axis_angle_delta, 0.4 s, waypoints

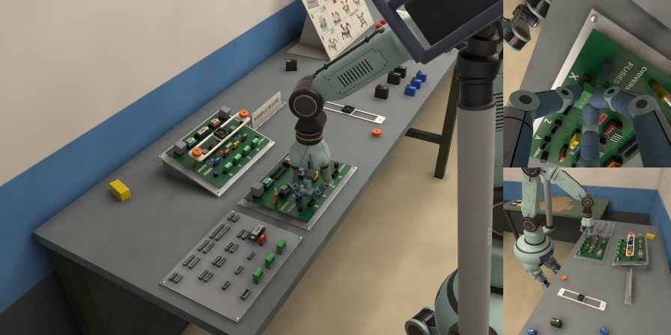R 336 178 49, -1 -1 -100, 96 29 -1, 5, tips 0 -14 145, 5 8 143, -4 8 142. Base. Camera -335 869 820, 64 -50 -59, -64 -76 -6

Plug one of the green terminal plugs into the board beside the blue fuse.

position: -0.1 -0.1 -0.2; rotation: -0.83 -0.56 0.03 0.2; gripper: 3.7; thumb: 0.0 3.4 -2.5; index: -3.2 -2.2 -3.5; middle: 3.1 -2.2 -3.4
base: 0.0 0.0 0.0
